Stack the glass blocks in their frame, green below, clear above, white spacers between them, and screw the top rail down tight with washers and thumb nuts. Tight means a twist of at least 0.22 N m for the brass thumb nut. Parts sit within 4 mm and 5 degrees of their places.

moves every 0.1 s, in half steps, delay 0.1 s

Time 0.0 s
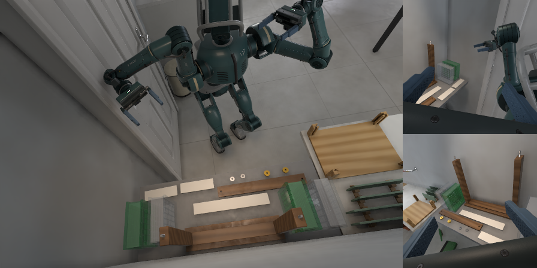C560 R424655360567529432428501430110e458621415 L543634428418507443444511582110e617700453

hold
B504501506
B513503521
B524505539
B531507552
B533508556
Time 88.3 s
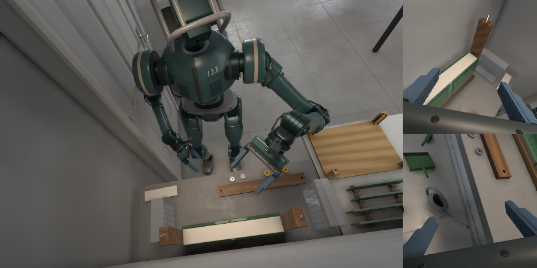C560 R454761347558569458504445416110e394716439 L509656293434553446437500577096e582683358

L614522509507470498500
L613532511508468497500e547496584
L609548512508466497500e534508586
L603560511510464495500e521516581
L598570514512464496500e508524574
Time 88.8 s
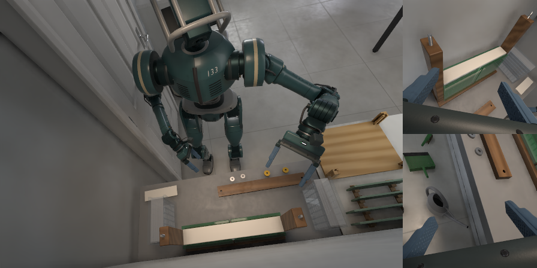C560 R454761347558569458504445416110e394717439 L539663296452556433418497557096e596682380

L592578516513464494503e498534568
L586584516515464495500
L583588517515464495500
L582590516515464495500
L583590519515464493500
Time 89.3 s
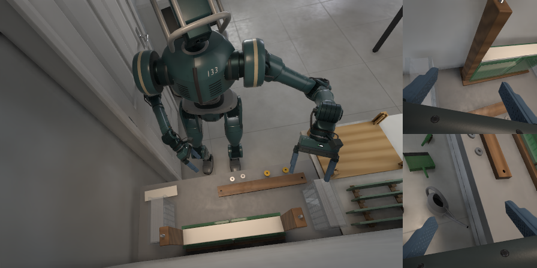C560 R454761347558569458504445416110e394717439 L563683300477566428404496527099e595691398

L583590519515464493500
L580586520515464495500
L568574518512470496500
L553558514510476495500
L529532507
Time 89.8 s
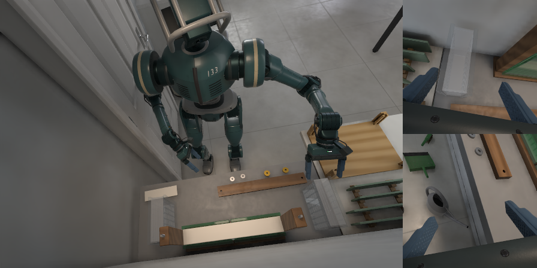C560 R454761347558569458504445416110e394717439 L583705304501575434400498496099e590697408

L509512504503494499500
hold
hold
L501522468500502500500
L504544439
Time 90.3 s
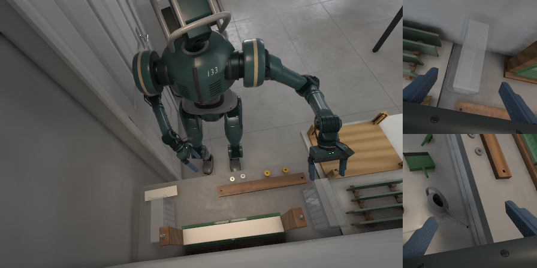C560 R454761347558569458504445416110e394717439 L587709305506576436401500490099e590698409

L504554429
L503552435
L503544448e483516459
L502538460
L502536467
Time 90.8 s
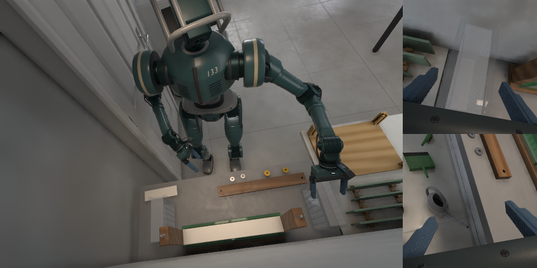C560 R454761347558569458504445416110e394717439 L588721289506577436400500490099e588699397

L503534469
L503530475
L501522481
L502512490
hold
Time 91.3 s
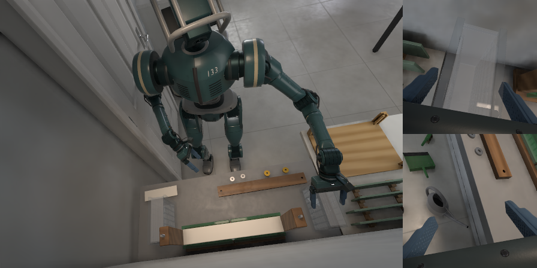C560 R454761347558569458504445416110e394717439 L589730282506576436400500491099e585702392

hold
L499500502500500500468
hold
L500500500
hold
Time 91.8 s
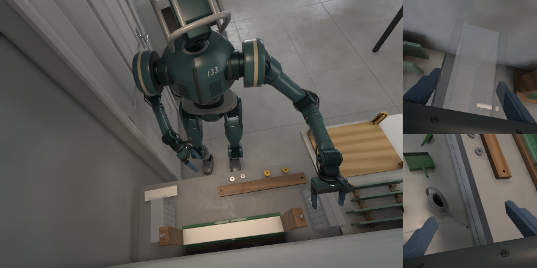C560 R454761347558569458504445416110e394717439 L589730282506576436400500491085e585702391

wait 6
L501500498
hold
hold
L501464503
L501424509
L501378509
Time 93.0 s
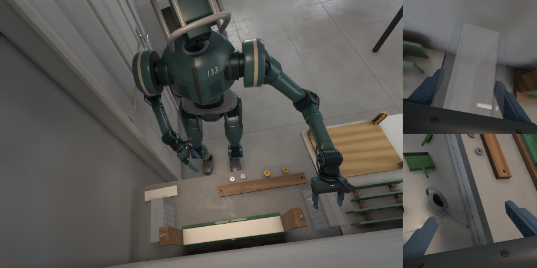C560 R454761347558569458504445416110e394717439 L589730282505577437400499491079e585702391

L500348504
L499340508e526458478
L499348508e523458474
L495350509492502499500e523454473
L487360512492506499500e523452473
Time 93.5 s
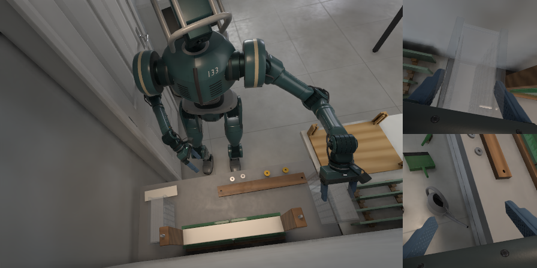C560 R454761347558569458504446416110e394717439 L589701285505579438400499491080e592692387

L469366518492514499500e520454476
L452380525494524498500e517458479
L432406532494532500500e511472487
L424436535494536500500
L420462536496538500500
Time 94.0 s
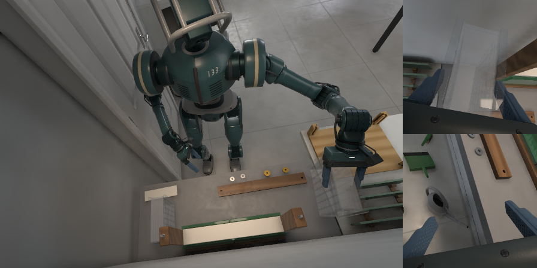C560 R454761347558569458504445416110e394717439 L579675290495578437400499507080e596681380

L420472536496540499500
L419478538496540499500
L419482538497540501500
L421482538497538501500e488514487
L422482536497538501500e487514482
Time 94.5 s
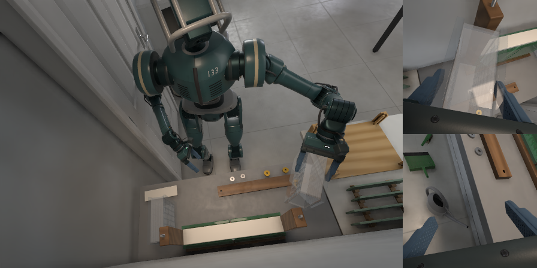C560 R454761347558569458504445416110e394717439 L558672299473578443409499542080e596682379

L422482536497538501500e490506481
L423484533498540499500e500490483
L423484522498540499500e504478478
L428484509499538502500e492486465
L429482494499538502500e476496446
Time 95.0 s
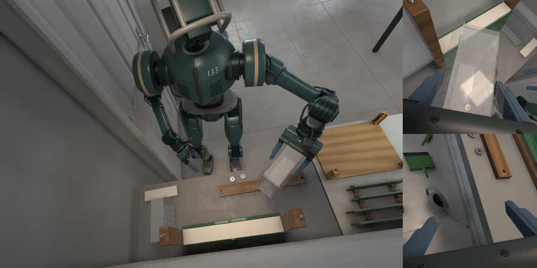C560 R454761347558569458504445416110e394717439 L538672307455578456430500572080e593682374

L431482478497538501500
L433482462497538501500
L436478448497538501500
L437478435497538501500e445472421
L439478425497536501500e441462424
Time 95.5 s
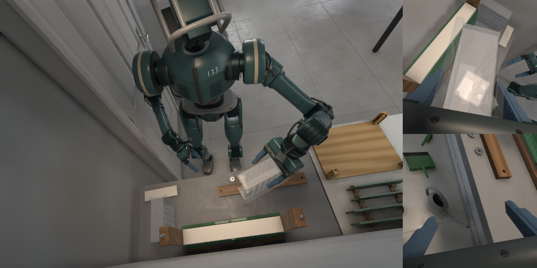C560 R454761347558569458504445416110e394717439 L520671299443578476460499592080e582681356

L446478417499534502500e430458424
L457478415499530502500e426456431
L478480412497518501500e435454445
L497482413497506501500e445452458
L513488421e460446465
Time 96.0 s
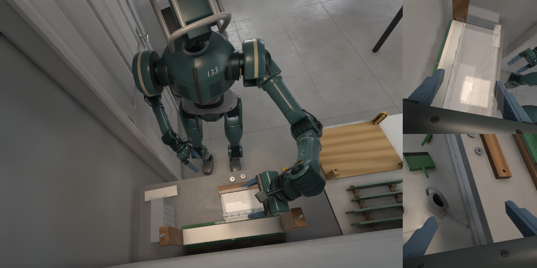C560 R454761347558569458504446416110e394717439 L507671276438578493488500599080e564671338

L517490434
L516494459
L512492485498500499500
L506488502
hold
